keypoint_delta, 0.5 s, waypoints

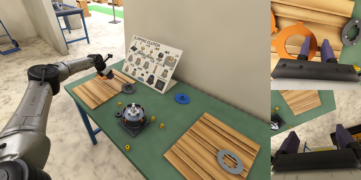R 320 176 109, 0 100 0, 51 0 -86, 94. L -179 530 769, 35 87 35, 71 -1 -70, 29. Base. Camera 613, 0 65 76, 100 0 0

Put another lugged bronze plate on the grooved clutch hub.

R500500500 L591422330498494515515494499 B500500500
